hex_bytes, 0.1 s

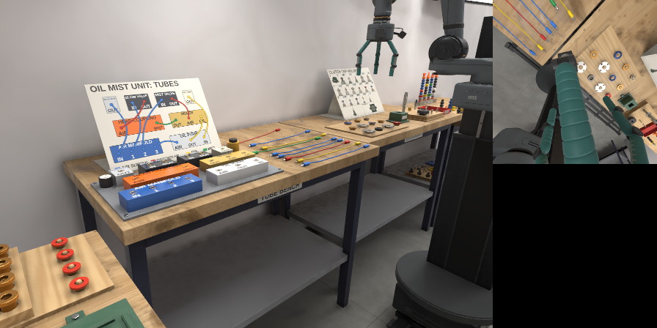R 539 96 1409, 0 100 0, -61 0 79, 128. Base. Camera 1184, 0 33 94, 100 0 0

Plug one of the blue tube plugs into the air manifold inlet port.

8008008008008008000008B380E7A2
